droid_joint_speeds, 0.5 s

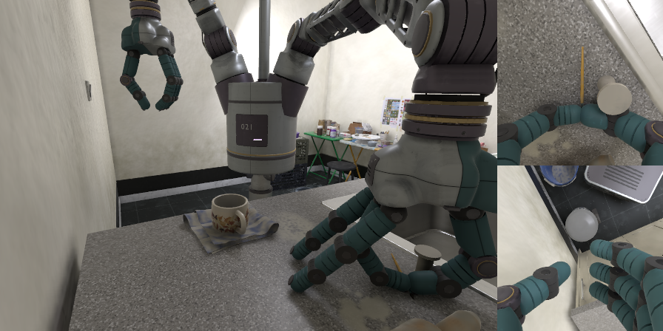R joints -6 22 -2 122 -30 41 -83, 552 -198 253, 1 0 -100, -35 94 0, 28, tips 0 -29 232, 37 27 234, 0 27 234, -37 27 234. L joints 26 76 19 35 -40 66 -91, 881 482 2, 1 -1 -100, -10 100 -1, 0, tips 0 14 207, 37 -161 210, 0 -8 210, -37 -157 213. Torso joints 266. Camera 1263 364 288, -91 -31 -28, -32 95 0

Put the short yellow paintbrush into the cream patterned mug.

[0.00, 0.00, 0.00, 0.00, 0.00, 0.00, 0.00, 0.86, 0.000, 0.000, 0.000, 0.000, 0.000, 0.000, 0.000, 0.000, 0.000, 0.000, 0.000, 0.000, 0.00, 0.01, 0.00, -0.01, 0.00, 0.01, 0.00, 1.00, 0.000, -0.007, -0.003, 0.000, 0.024, 0.017, 0.000, 0.009, -0.007, 0.000, 0.025, 0.017, 0.000]
